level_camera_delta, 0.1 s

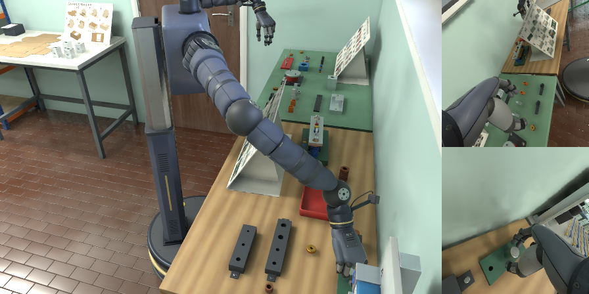R 315 833 606, 0 100 0, 21 0 -98, 39, tips 15 19 125, 24 73 126, 6 74 125, -10 40 66, -22 39 59. L 189 579 1769, 0 100 0, -45 0 89, 57, tips 15 -11 124, 24 -82 125, 6 -83 126, -10 -40 66, -21 -40 59. Base. Camera 1672, -2 56 83, 100 4 0

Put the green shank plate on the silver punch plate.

R500499500500500500498t500503500i499497500m500498500r500500500l500500500 L500500500500500500499t500500500i500500500m500500500r500500500l500500500 B500500500
